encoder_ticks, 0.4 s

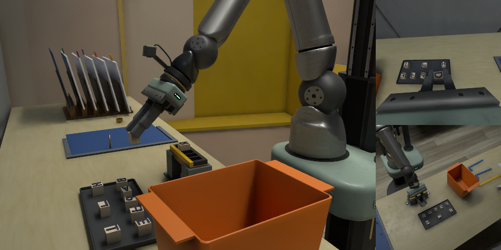R joints -117 -13 -116 135 40 -9 130, 536 -13 145, 72 5 -69, 6 -100 0, 23. Torso joints 382. Camera 703 679 360, -37 -88 -28, -92 39 -2
714,1896,725,3579,2501,1945,3525,23,382

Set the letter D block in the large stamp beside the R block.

573,1977,639,3605,2875,1833,3395,15,382
